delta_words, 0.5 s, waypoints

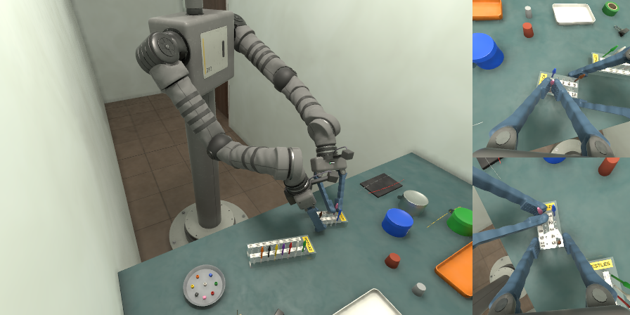R 243 619 529, 47 88 5, 10 0 -99, 49. L 301 599 550, 10 74 -66, -99 0 -15, 2. Camera 644, 0 59 81, 100 0 0

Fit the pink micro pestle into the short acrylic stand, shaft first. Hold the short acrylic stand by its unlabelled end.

R right 0 tipaway 0 close 10 L right 1 up 45 away 1 tipaway 0 open 18
